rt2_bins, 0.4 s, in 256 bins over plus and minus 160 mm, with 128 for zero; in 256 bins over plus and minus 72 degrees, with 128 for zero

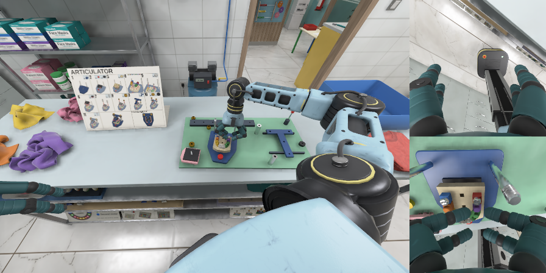R 395 -354 81, -18 18 -97, -70 -71 0, 16, tips 19 -16 109, 19 16 109, -19 16 109, -19 -16 109. L 350 216 275, 0 0 -100, 0 -100 0, 112, tips 19 66 131, 19 -66 131, -19 -66 131, -19 66 131. Base. Head -33 50. Camera 117 -43 573, 54 -35 -76, -55 -84 0

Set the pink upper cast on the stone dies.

0 128 128 132 128 128 128 218 128 128 128 128 128 128 128 128 128 128 128 128 128 128 128 128 128 128 0 128 128 128 128 128 128 128 128 128 128 128 128 128 128 128 128 128
